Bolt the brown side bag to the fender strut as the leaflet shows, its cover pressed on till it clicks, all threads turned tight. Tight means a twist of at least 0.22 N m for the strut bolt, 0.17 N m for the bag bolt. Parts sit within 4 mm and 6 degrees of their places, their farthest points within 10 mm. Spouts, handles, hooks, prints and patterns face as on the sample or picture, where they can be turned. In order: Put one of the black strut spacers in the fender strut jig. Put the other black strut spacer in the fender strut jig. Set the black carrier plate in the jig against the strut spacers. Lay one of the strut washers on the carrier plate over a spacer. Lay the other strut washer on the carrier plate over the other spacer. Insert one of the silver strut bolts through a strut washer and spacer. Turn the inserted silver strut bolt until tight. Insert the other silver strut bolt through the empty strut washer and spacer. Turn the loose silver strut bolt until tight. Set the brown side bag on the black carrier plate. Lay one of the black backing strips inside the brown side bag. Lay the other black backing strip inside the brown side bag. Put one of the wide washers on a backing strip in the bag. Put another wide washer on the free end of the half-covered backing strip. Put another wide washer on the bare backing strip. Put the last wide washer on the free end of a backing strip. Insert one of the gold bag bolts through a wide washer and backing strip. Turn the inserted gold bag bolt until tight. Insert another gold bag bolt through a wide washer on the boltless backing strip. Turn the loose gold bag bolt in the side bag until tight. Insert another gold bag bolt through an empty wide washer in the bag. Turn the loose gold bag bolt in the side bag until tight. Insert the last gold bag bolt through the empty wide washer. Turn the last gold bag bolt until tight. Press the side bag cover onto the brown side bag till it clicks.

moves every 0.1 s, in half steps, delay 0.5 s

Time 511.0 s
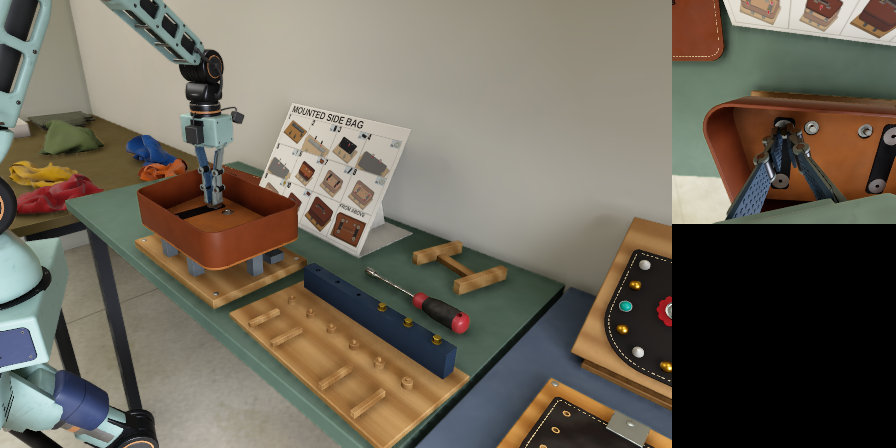C523 R432589497499600499590501457010e400474430

R501502499499608499500
R501502499497610497500
R501502499499610499500
R501502499499608499500
R501502499499610499500
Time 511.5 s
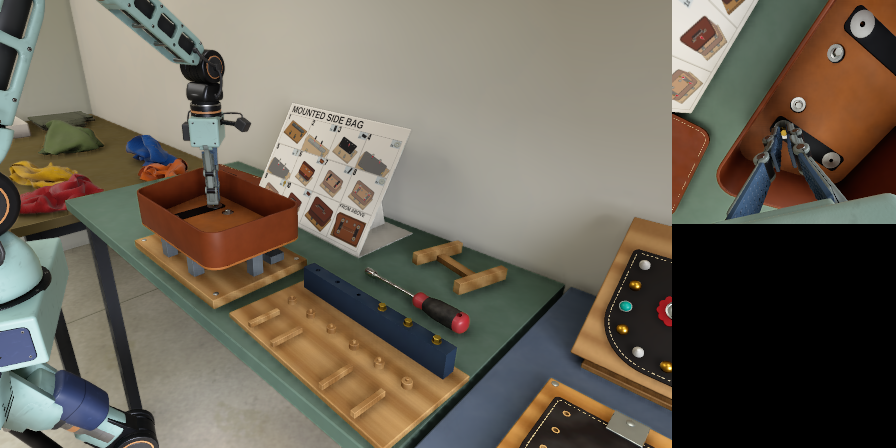C523 R432589497498600499500499400010e396474432

R501502499499610499500
R501502499499608499500
R501502499497610497500
R501502499497584497500
R501502499499540499500
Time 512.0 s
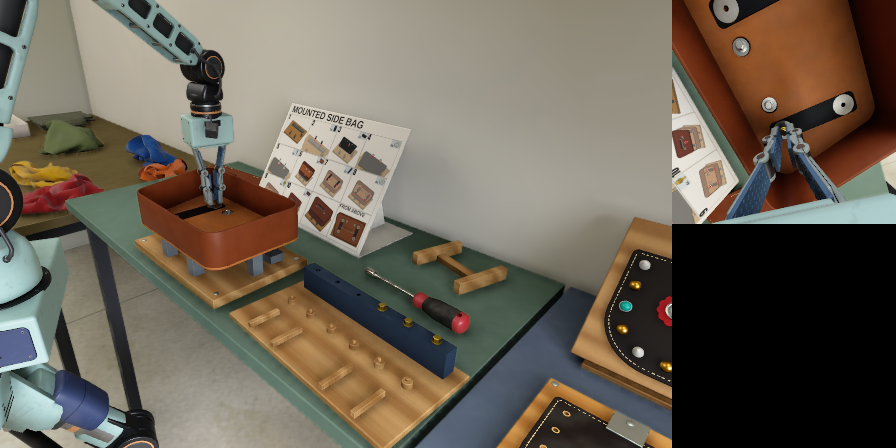C523 R432589497498600500414498449010e392474434

hold
R501502499500500500500
hold
hold
R500500500500500500500
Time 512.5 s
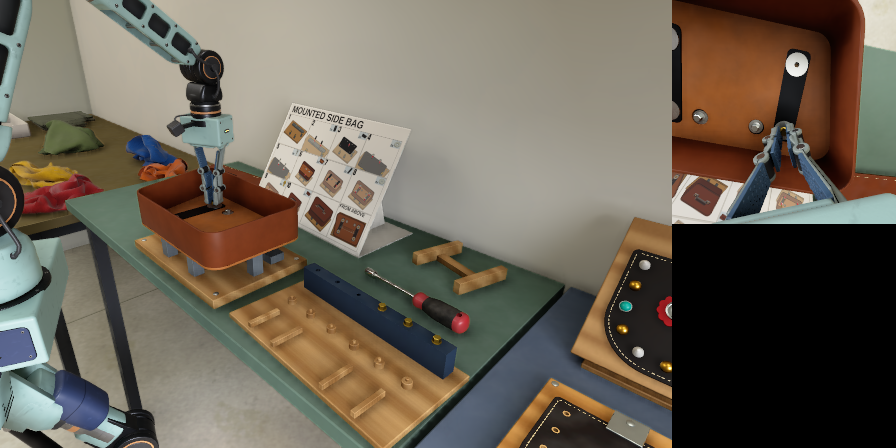C523 R432589497499600500406499535010e388474437

hold
hold
hold
R500500500500500500510
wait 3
R500500500500480500500
R500500500500438500500
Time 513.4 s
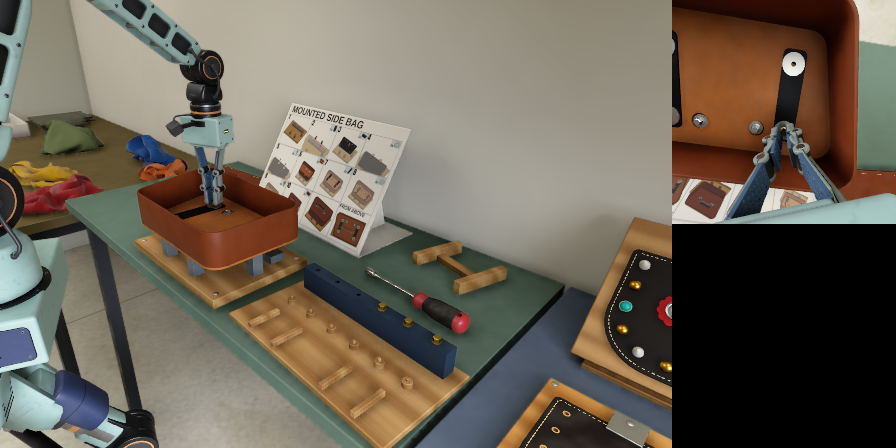C523 R432589497498600500407499537010e388474437

R500502500500404500500
R500502500501390499500
R501500499501390501500
R500498500501390501500
R500500500501390501500
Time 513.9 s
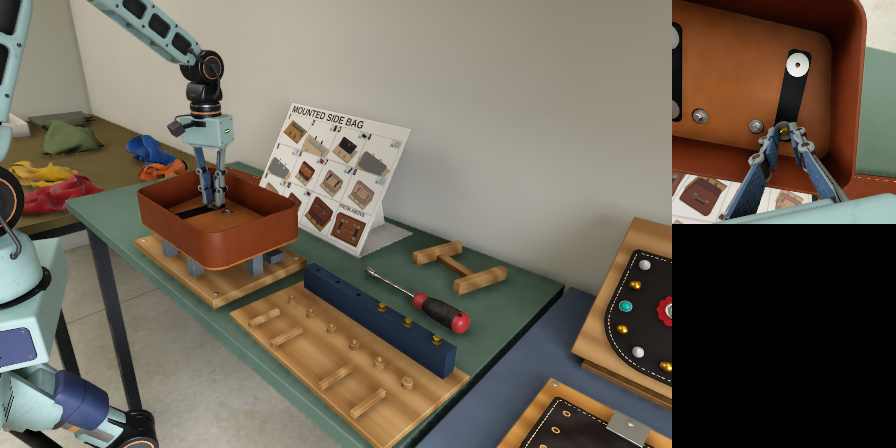C523 R432589497499600500403499526020e388474437

R500500500501388501500
R500500500501388501500
R500500500500390500500
R500500500500390500500
R500500500501390501500
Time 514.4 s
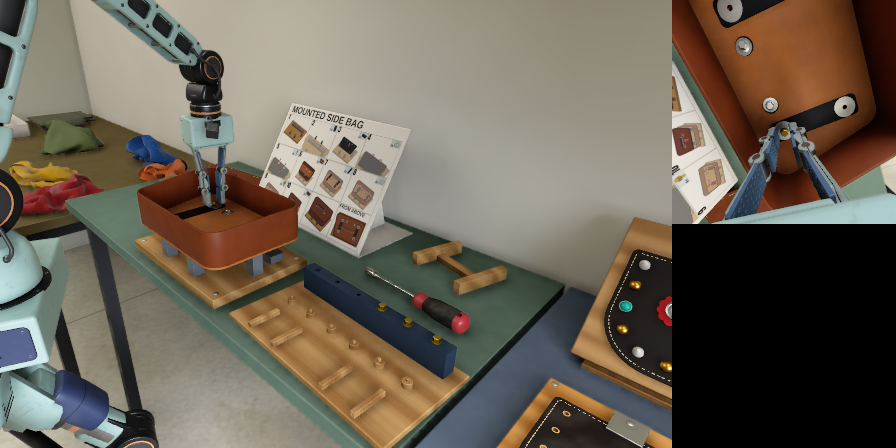C523 R432589497499600500428499431020e392473434

R500502500501390501500
R500502500501388501500
R500500500501388501500
R500500500501390501500
R500500500503390500500
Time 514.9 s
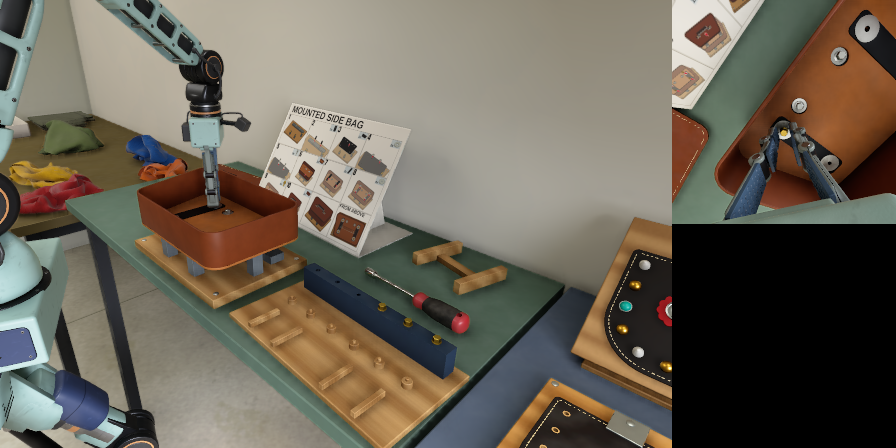C523 R432589497499600500524500403020e396473432

R500500500501390499500
R500498500500390500500
R500500500500392500500
R500500500501390501500
R500500500501390501500
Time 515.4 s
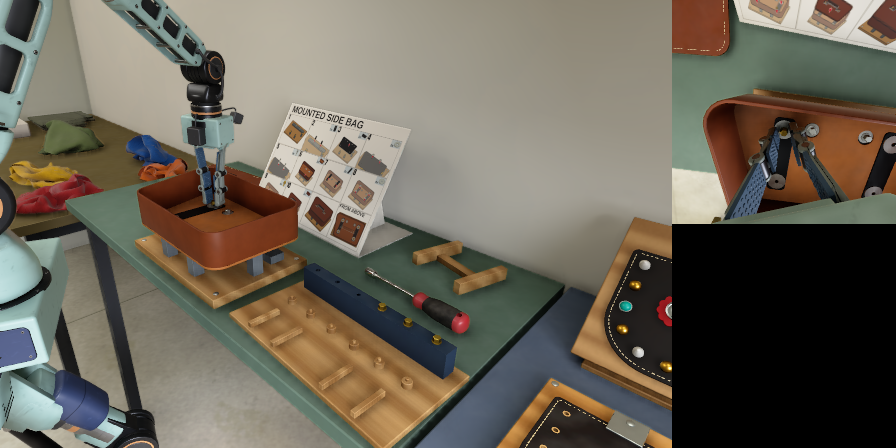C523 R432589497498600500596502473020e400474429

R500500500501390501500
R500500500501390501500
R500500500500390500500
R500502500501390499500
R500500500503390500500
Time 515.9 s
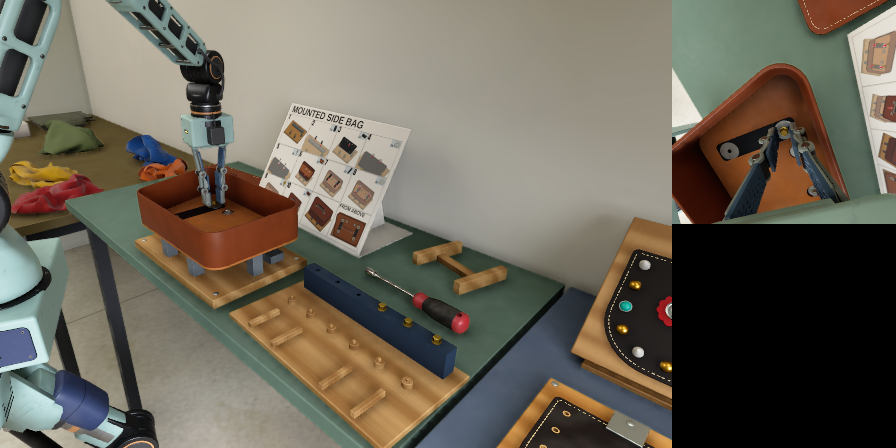C523 R432589497498600500572502569020e405475427

R500500500501388501500
R500500500501388501500
R500500500501390501500
R499500499500408500500
R500500500500448500500
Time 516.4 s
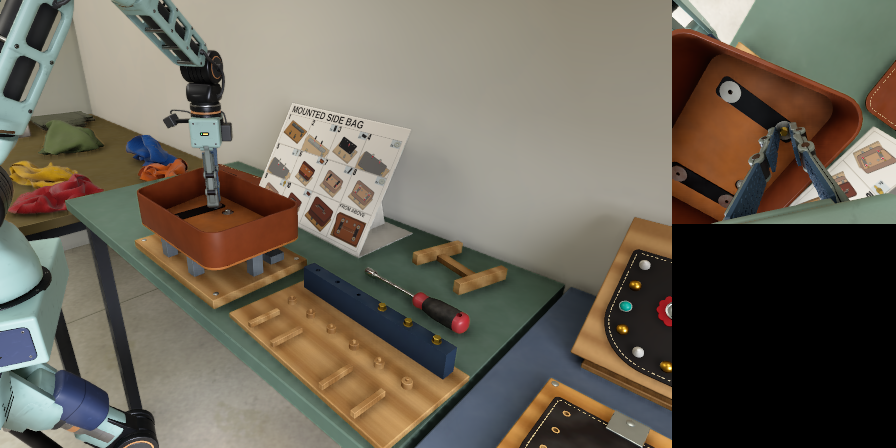C523 R432589497499600499477500597020e411476424

hold
hold
R500500500500500500488
hold
hold
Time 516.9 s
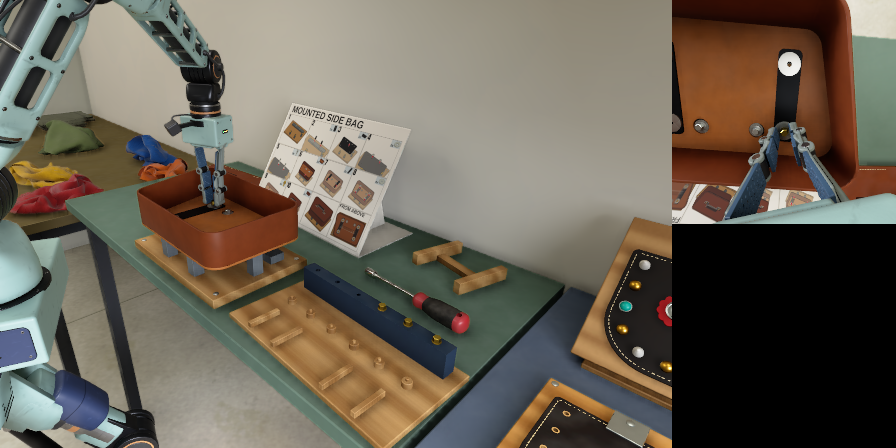C523 R432589497499600499408499538020e419479420

hold
hold
hold
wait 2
R500500500500504500500
R500500500500538500497
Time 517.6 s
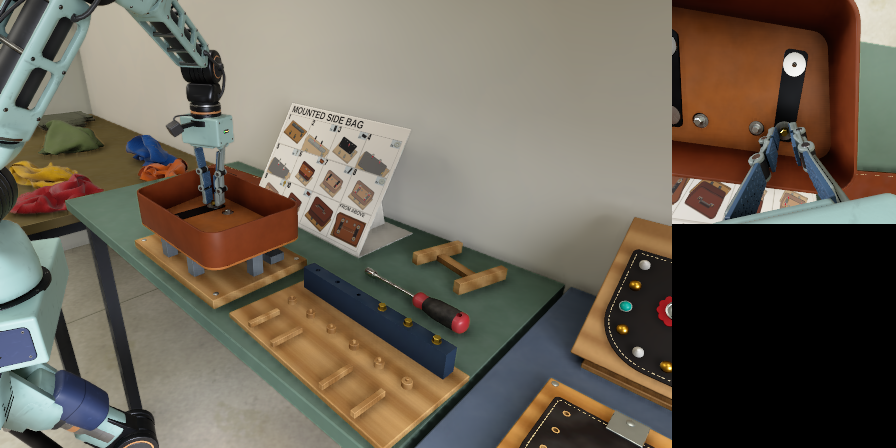C523 R432589497499600499407499536020e419480420

R500500500499582499500
R500500500499606499500
R500500500499610499500
R500500500499610499500
R500500500499610499500
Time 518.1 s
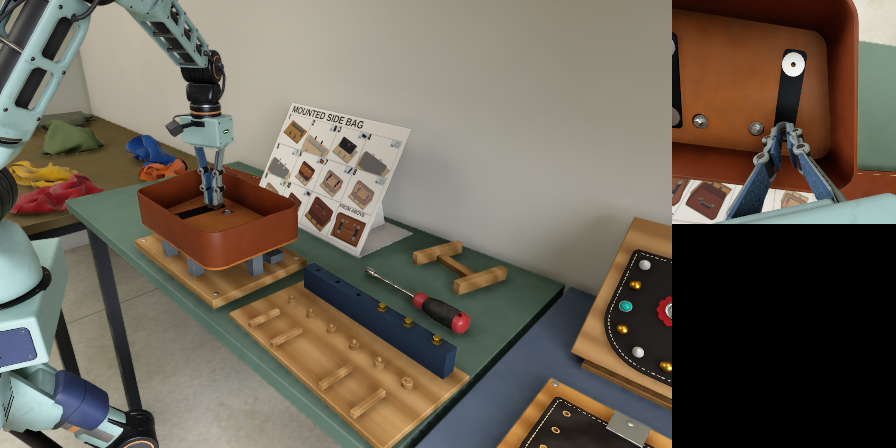C523 R432589497499600500407499537010e419480420

R500500500499610499500
R500500500499612499500
R501500499499610499500
R501500499499610499500
R501500499499610499500
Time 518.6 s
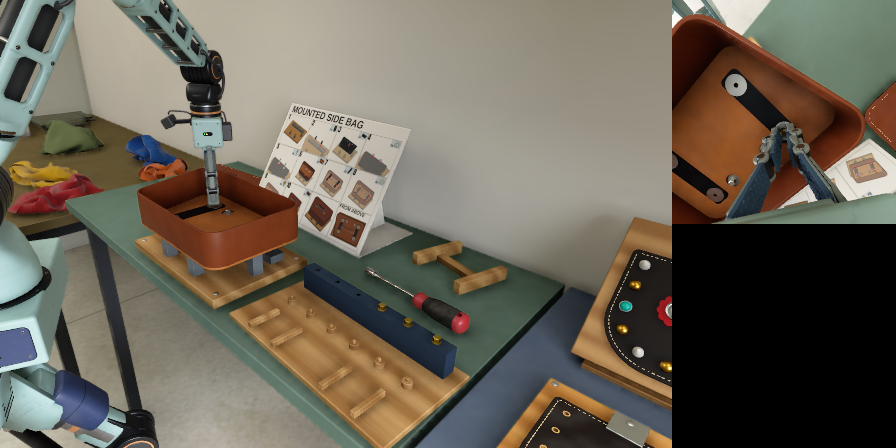C523 R432589497498600500483500599010e412477423

R501500499499610499500
R501500499499610499500
R501502499499612499500
R501502499499610499500
R501502499497612500500
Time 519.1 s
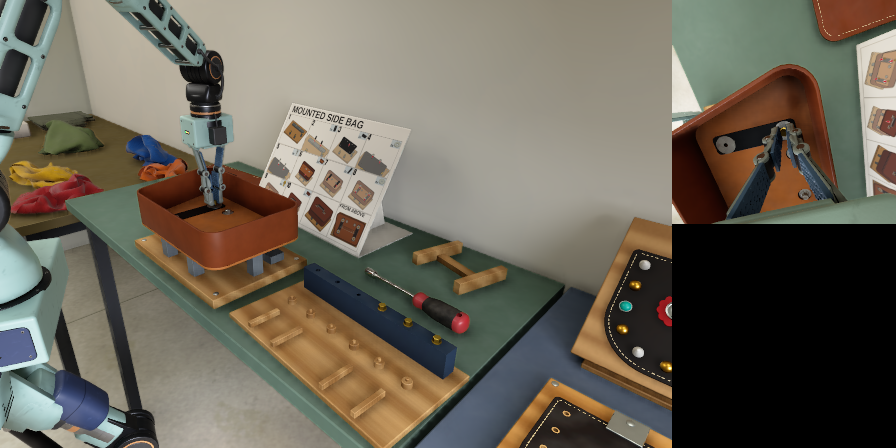C523 R432589497498600500577501564010e406475426

R501502499497610500500
R500500500499610499500
R500500500499610499500
R500500500499608499500
R500500500499610499500
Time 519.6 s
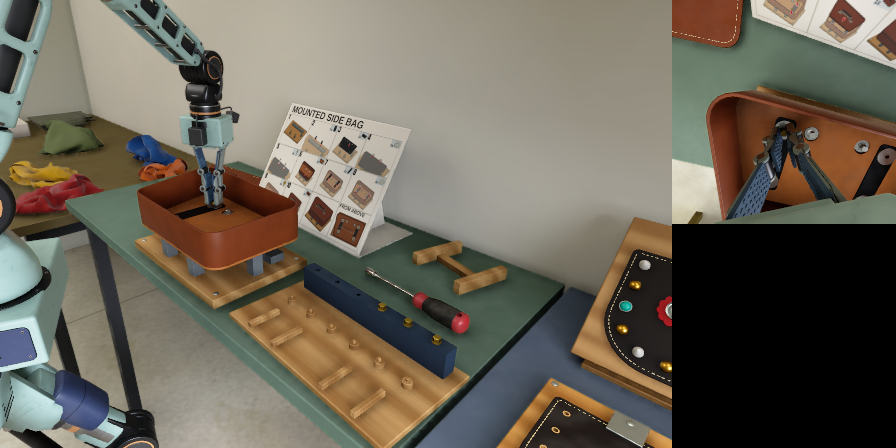C523 R432589497499600500594501465010e400474429

R500500500499610499500
R500500500499612499500
R500500500499612499500
R500500500499610499500
R500500500499610499500
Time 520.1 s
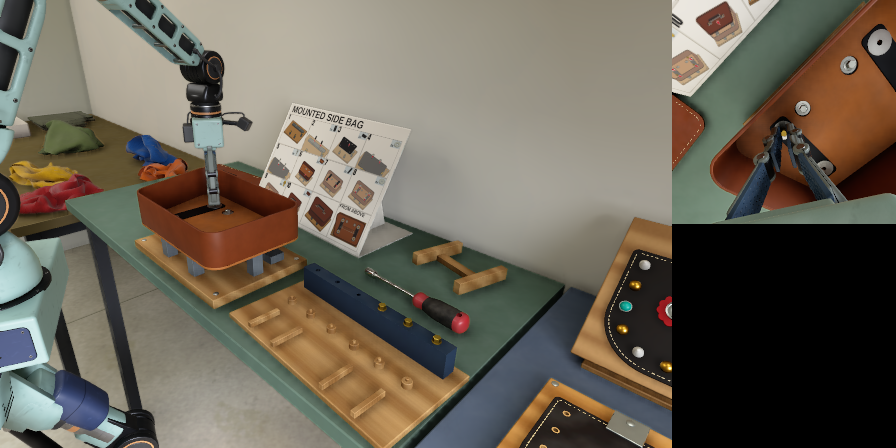C523 R432589497499600499518500402010e396474432

R500500500500610497500
R500500500500612497500
R500500500499612499500
R500500500500608500500
R500500500500572500500
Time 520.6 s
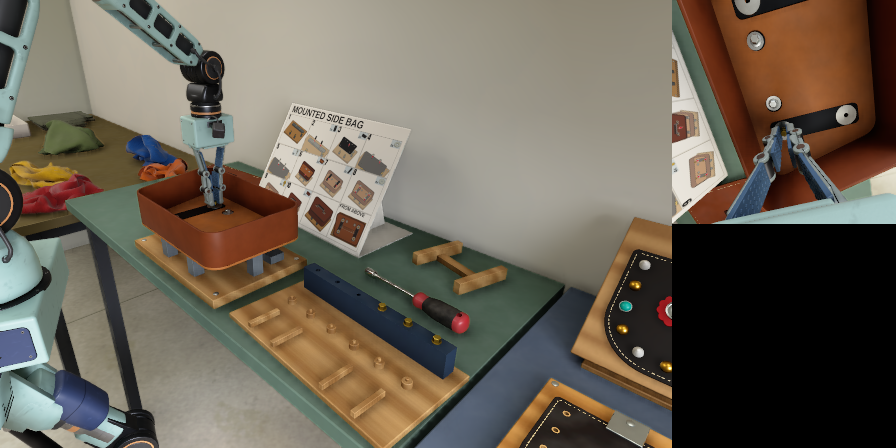C523 R432590497498600499430498428010e392474434

R500500500499528499500
hold
hold
R503500500500500500510
hold
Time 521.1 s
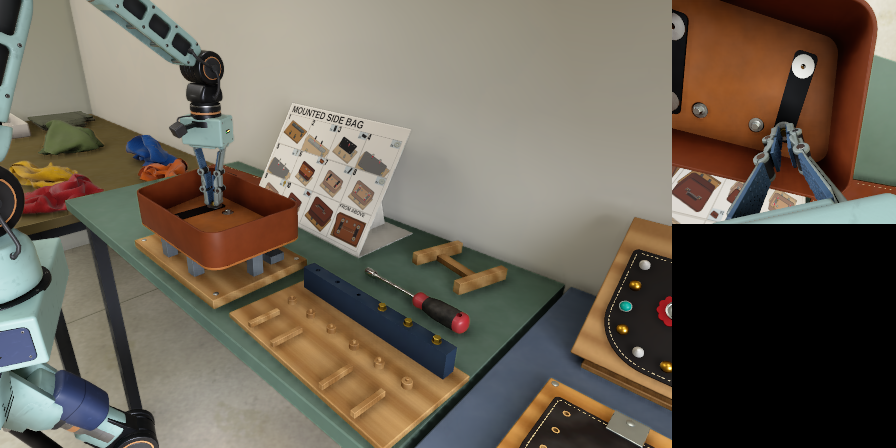C523 R432590497498600500405498530010e388474437

R500500500
hold
R500500500500496500500
R500500500501462501500
R500500500501418501500
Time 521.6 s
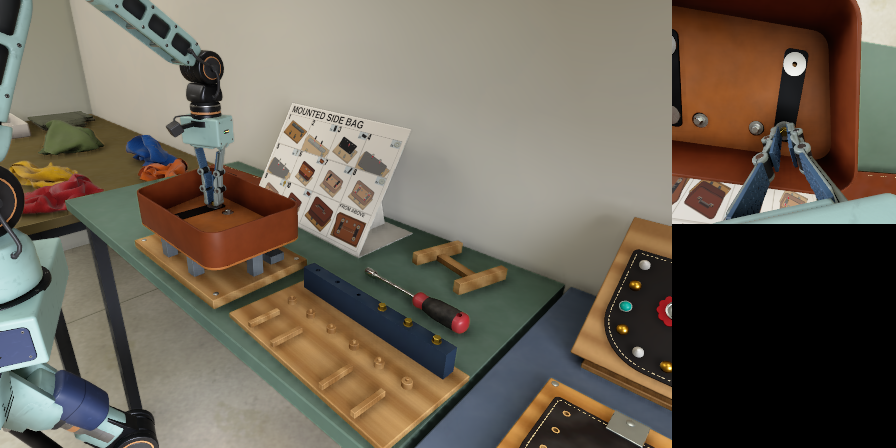C523 R432590497499600499407499536017e387474437

R500500500501394501500
R500500500501390501500
R500500500501392501500
R500500500500390500500
R500500500500388500500
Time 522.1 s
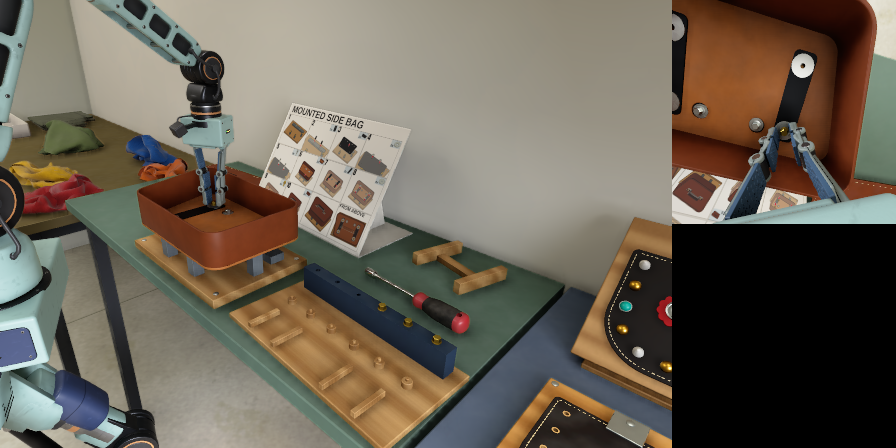C523 R432590497498600500401499516020e388474437

R500500500501388501500
R500500500500390503500
R500500500500388503500
R499500501501390501500
R500500500501390501500
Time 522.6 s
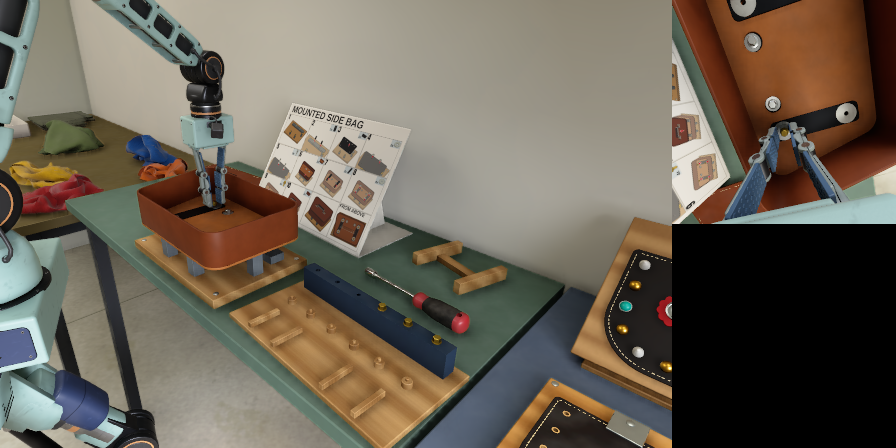C523 R432590497499600499436499423020e392474434

R500500500501390501500
R500500500501388501500
R500500500500390500500
R500500500500390500500
R500500500500390503500
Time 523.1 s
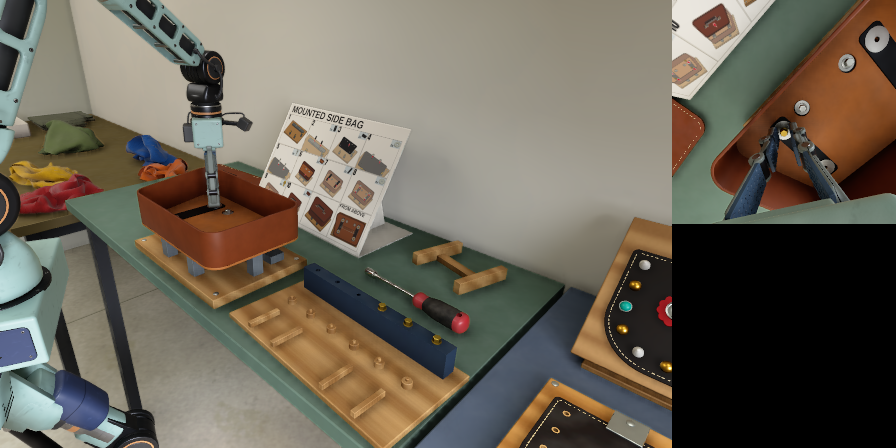C523 R432589497498600499534500406020e397474432

R500500500500390503500
R500500500501390501500
R500500500501390501500
R500500500501392501500
R500500500501390501500
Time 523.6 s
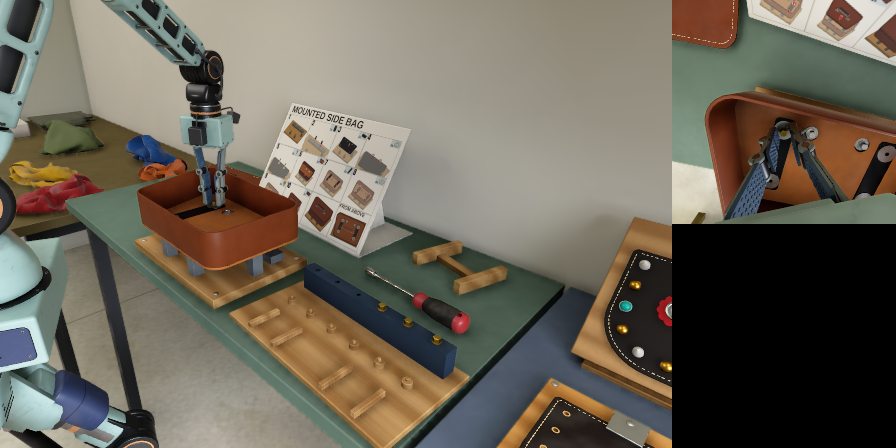C523 R432589497499600499599501483020e401474429

R500500500500388500500
R500500500500390500500
R500502500501392501500
R500502500501390501500
R500500500501388501500
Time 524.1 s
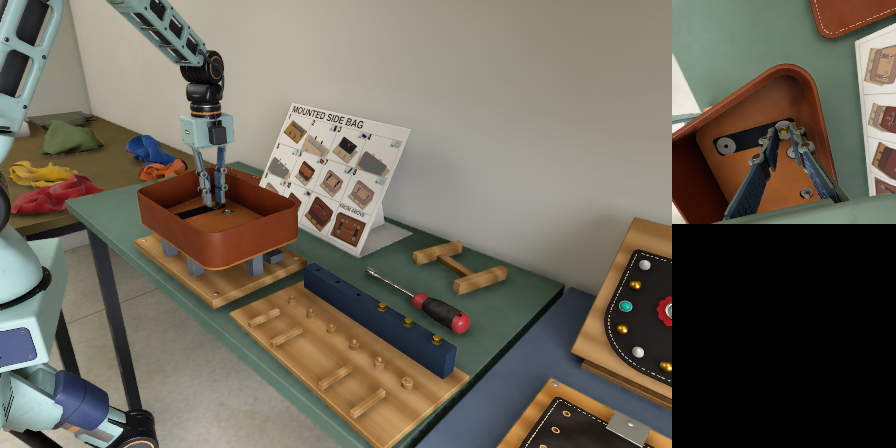C523 R432589497499600499565502576020e406475427

R499500499500388503500
R500500500501390501500
R500500500501392501500
R500500500500428500500
R500500500500472500500
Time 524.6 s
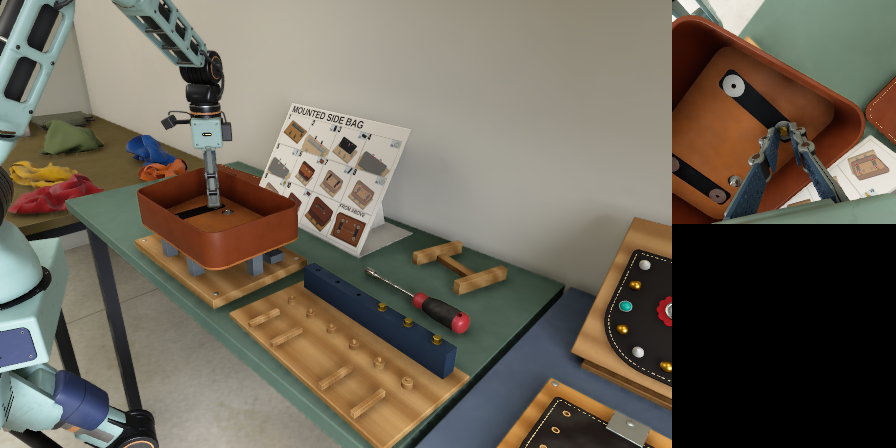C523 R432589497499600500466500594020e412477423

hold
hold
R500500500500500500488
hold
hold
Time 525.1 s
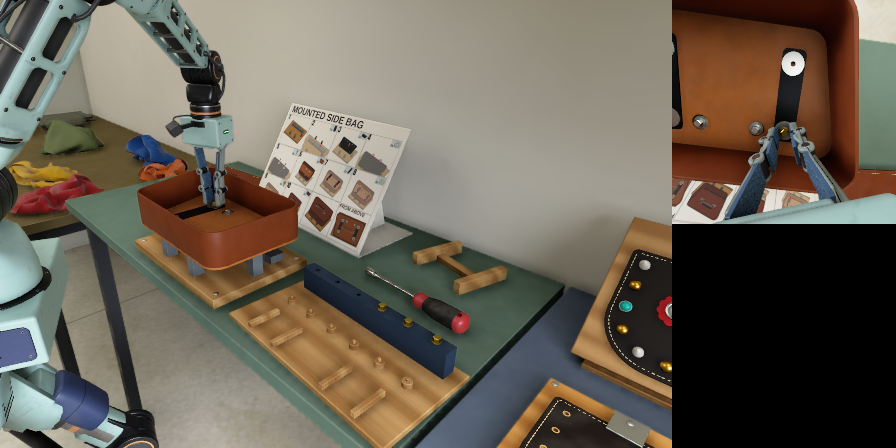C523 R432589497499600500407499537020e419480420

hold
R500500500500504500500
R500500500500538500497
R500500500500582500500
R501500501500606500500
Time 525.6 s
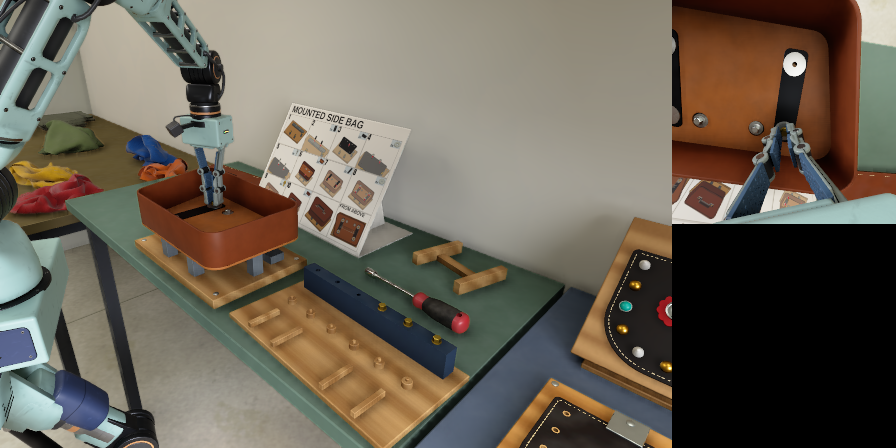C523 R432589497499600500407499536010e419480420

R501500501499610499500
R501500501499610499500
R501500501499610499500
R501500501499610499500
R501500501500610497500
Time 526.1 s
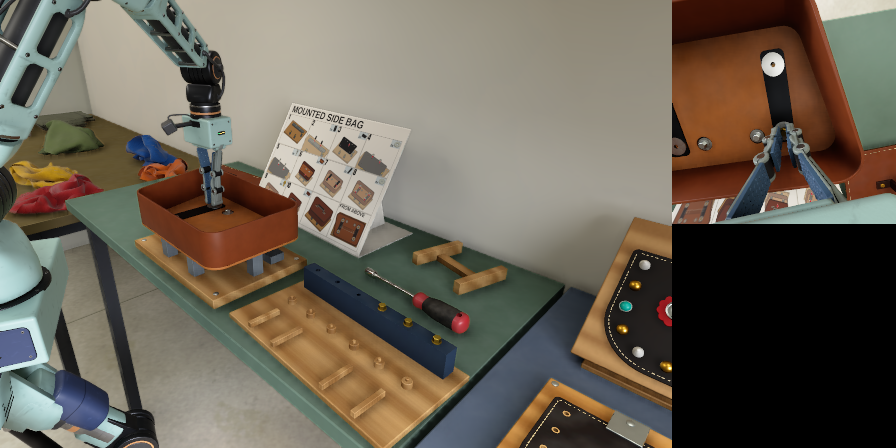C523 R432589497499600500429499570010e417478421

R500500500500610497500
R501500501499612499500
R503500500500612500500
R501500499500610497500
R501500499499610499500
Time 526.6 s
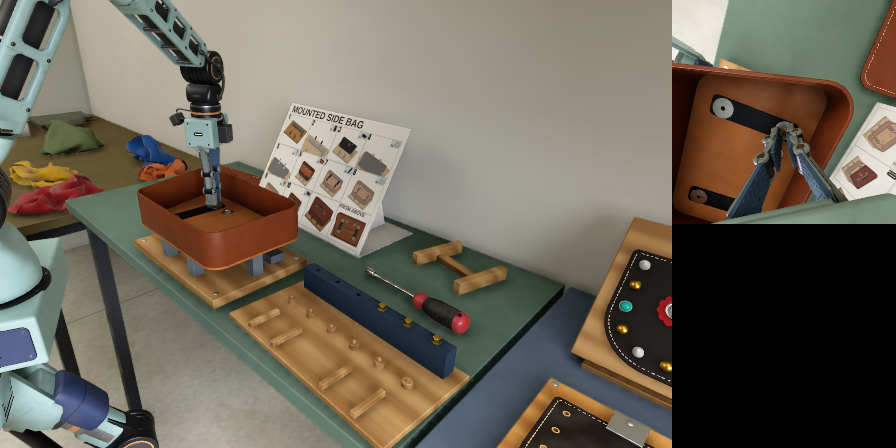C523 R432589497498600500524501597010e409476425

R501500499499610499500
R501500499499612499500
R501500499499612499500
R501500499500610500500
R501500499500610500500
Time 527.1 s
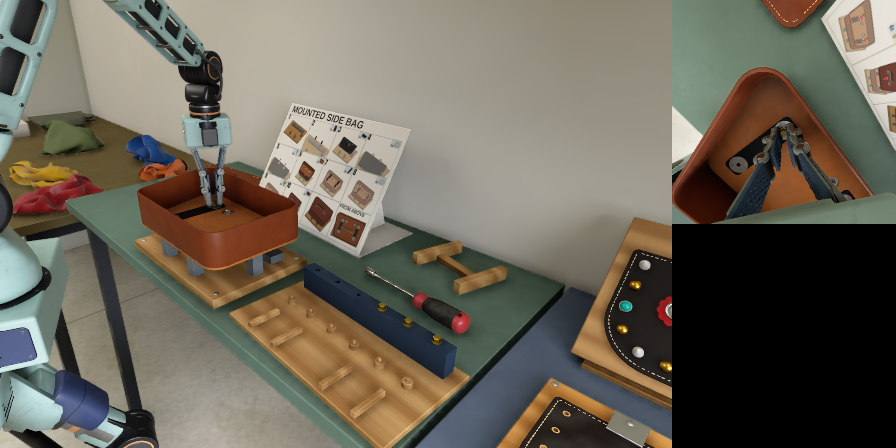C523 R432590497499600500596501528010e403474427

R500502500499612499500
R500502500499610499500
R500502500499610499500
R501500499499610499500
R501500499499610499500
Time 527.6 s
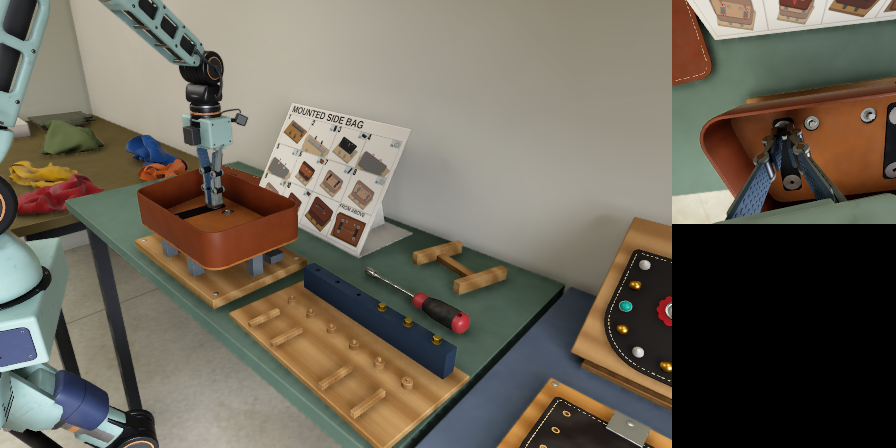C523 R432590497499600500572501430010e399474430

R500500500500610497500
R500500500500612497500
R500500500500610500500
R500500500500610500500
R500500500499612499500
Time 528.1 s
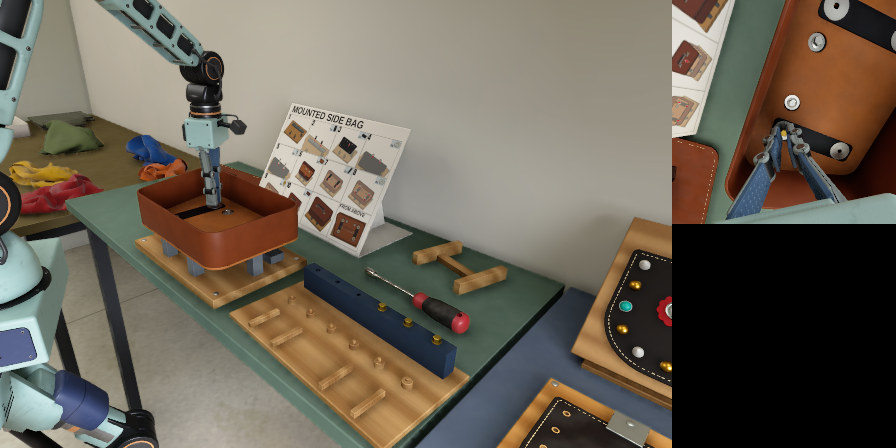C523 R432590497499600499476499403010e395474433

R500500500499612499500
R503500500499606499500
R503500500499572499500
R503500500500528500500
R503500500501506499500
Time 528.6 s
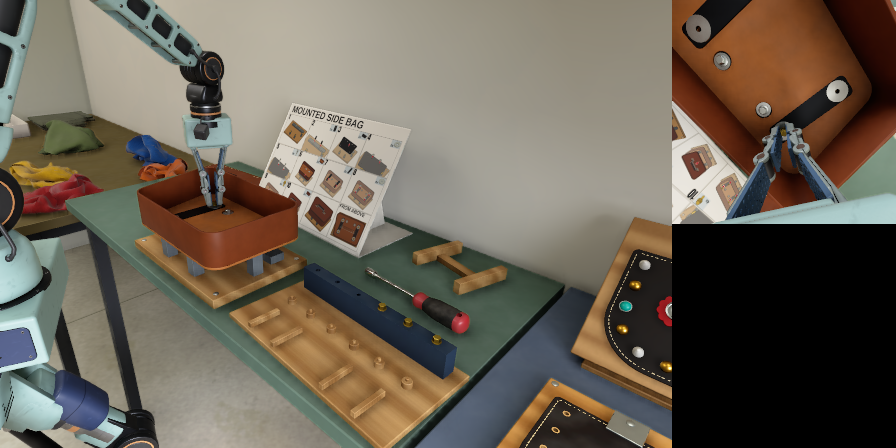C523 R432590497498600500408498462010e391474435

hold
hold
R503500500500498500510
hold
R500500500
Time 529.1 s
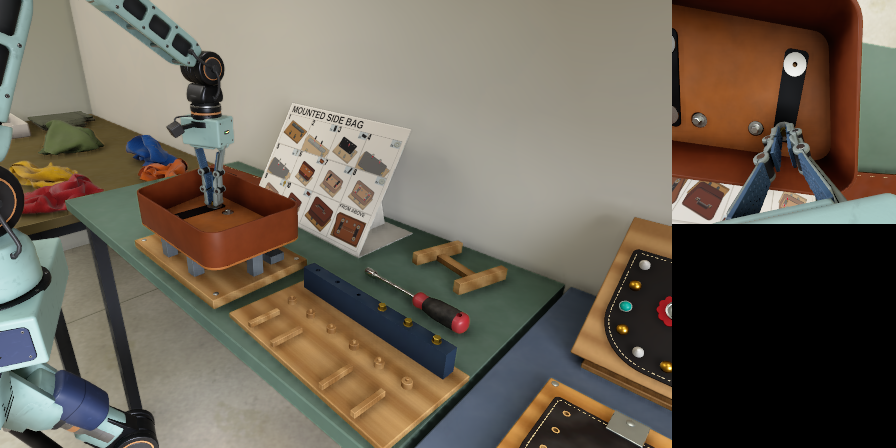C523 R432590497498600500407498536010e388474437

hold
R497500500500496500500
R500500500500462500500
R500500500500418500500
R500500500500394500500
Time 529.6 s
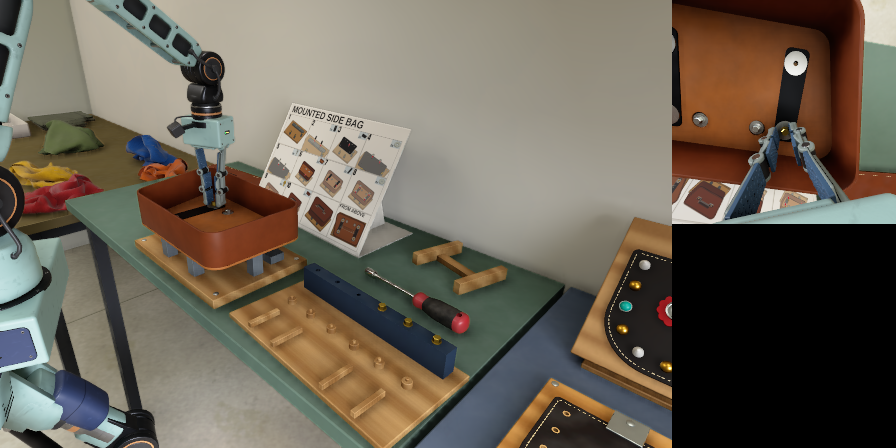C523 R432590497499600500407499536020e388474437

R500500500501388501500
R500500500501390501500
R500500500501392501500
R500500500501390501500
R500500500500390500500
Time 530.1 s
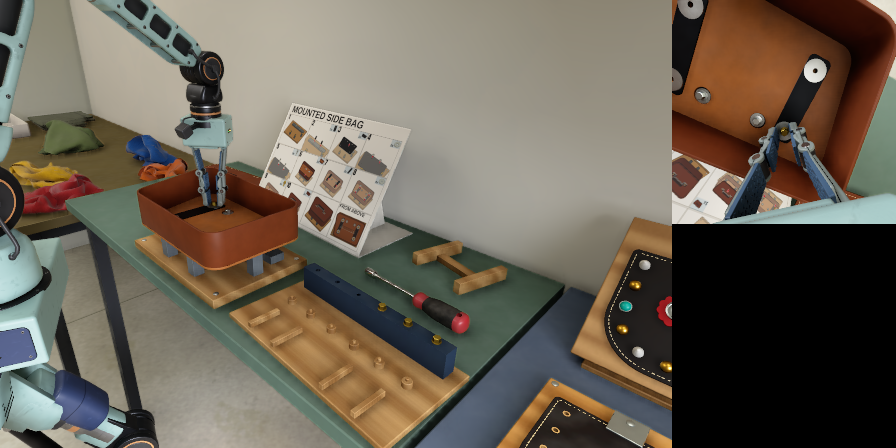C523 R432590497499600500400499495020e389474436

R500500500500388500500
R500500500501390501500
R500500500501390501500
R500500500501388501500
R499502501501388501500
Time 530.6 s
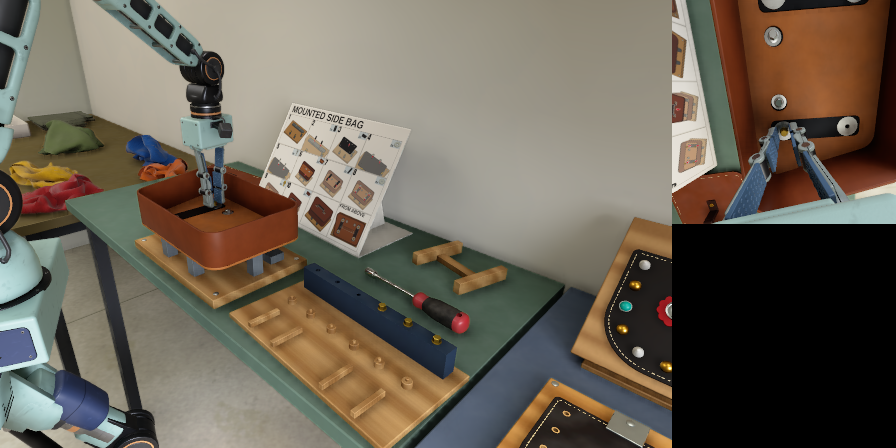C523 R432590497499600500454499411020e393474434

R500502500501388501500
R500500500500388500500
R500498500500390500500
R500500500501390501500
R500500500501390501500
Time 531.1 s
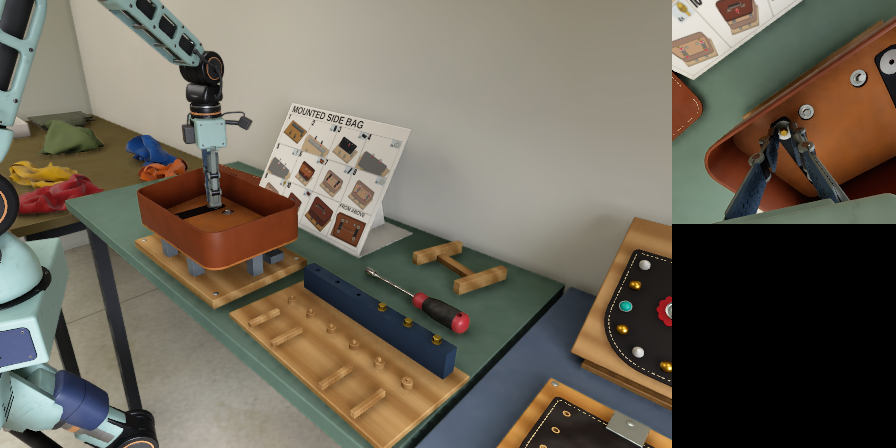C523 R432590497498600500553501415020e397474431

R500500500501390501500
R500500500500390500500
R500500500500390500500
R500500500501390501500
R500500500501392501500
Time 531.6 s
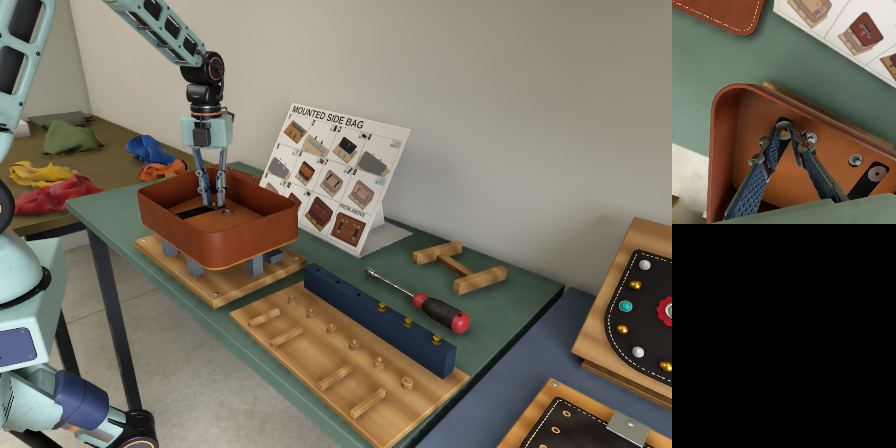C523 R432590497498600500600502504020e402474429

R500500500501388501500
R500500500501390501500
R501500499503390500500
R500500500503390500500
R500502500500390500500
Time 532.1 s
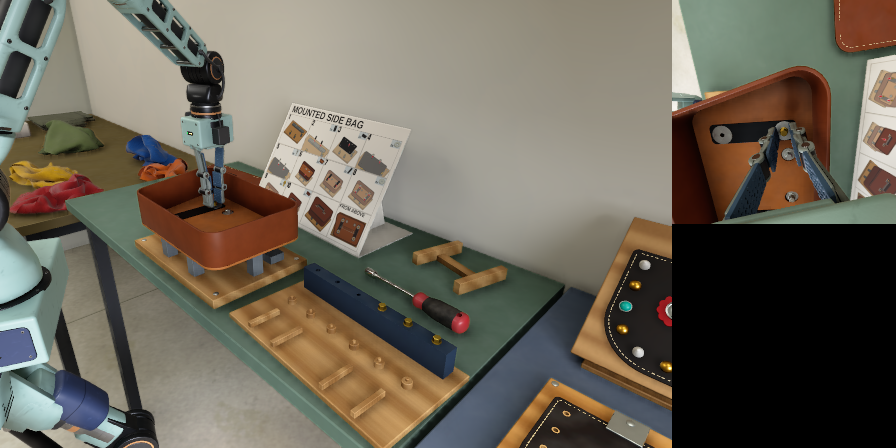C523 R432590497498600499546501589020e407475426

R500502500500390500500
R500500500501392501500
R500498500501426501500
R500500500500472500500
hold
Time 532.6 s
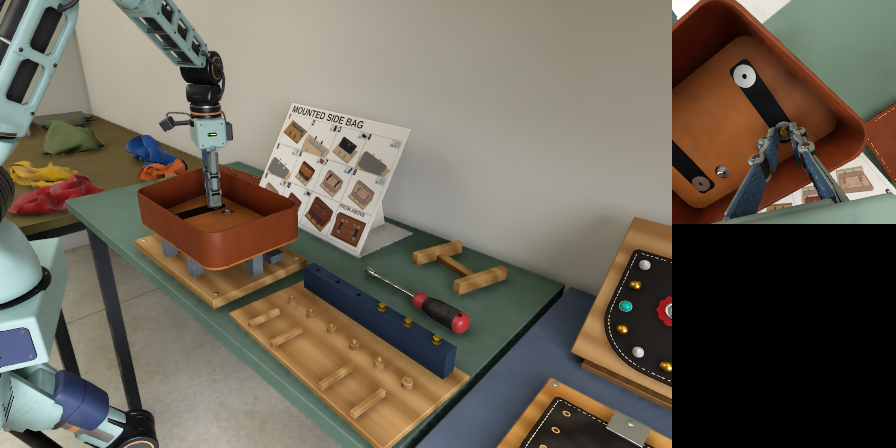C523 R432590497499600500456500590020e414477422

hold
R500500500500502500480
hold
hold
hold
